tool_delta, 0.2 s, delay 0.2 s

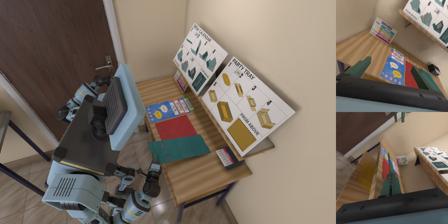R -80 1000 536, 3 12 99, 29 -95 11, 3. L -285 862 1044, 87 39 31, 44 -31 -84, 110. Base. Camera 1106, 0 75 66, 100 0 0

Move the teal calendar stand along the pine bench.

R484450507494500484497 B500500500
